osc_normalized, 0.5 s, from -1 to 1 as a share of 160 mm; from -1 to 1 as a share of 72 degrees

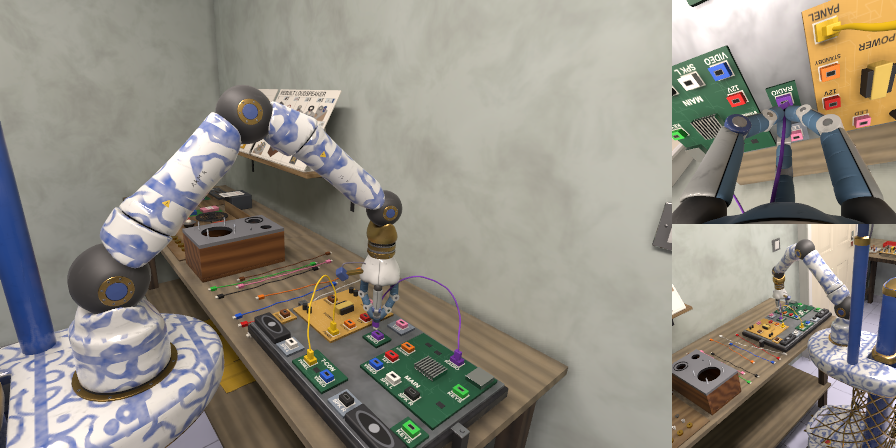R 550 -100 114, 1 0 -100, 73 68 0, 2, tips 0 -9 147, 9 5 147, -6 4 146. Base. Camera 17 -637 588, 57 75 -33, 80 -60 2

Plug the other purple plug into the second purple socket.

[0.014, -0.020, -0.037, 0.063, 0.017, 0.002, 1.00, 0.000, 0.000, 0.000, 0.000, 0.000, 0.000, 0.000, 0.000, 0.000, 0.000, 0.000, 0.000]
